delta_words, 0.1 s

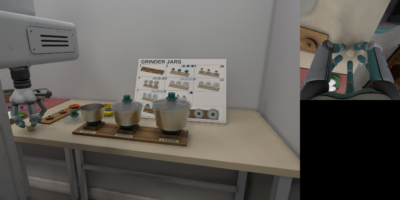R -515 305 760, 0 100 -1, -80 -1 -60, 45, tips 0 -31 147, 29 -10 146, 18 25 146, -18 25 146, -29 -9 146. Base. Camera 346, 0 27 96, 100 1 0

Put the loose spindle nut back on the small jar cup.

R down 12 near 1 tipaway 0 open 1t500500500i500500500m500500500r500500500l500500500 B500500500
